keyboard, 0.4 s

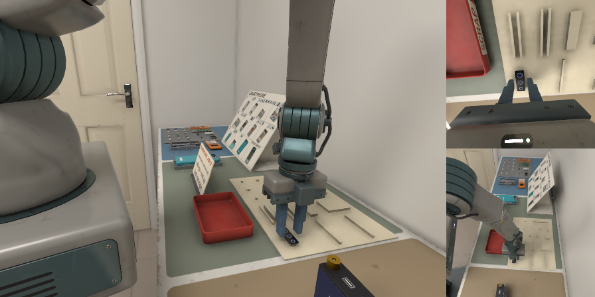R 139 292 412, 0 100 0, 97 0 25, 28. Base. Camera 323, 0 29 96, 100 -1 0

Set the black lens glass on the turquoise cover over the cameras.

> f8 s1
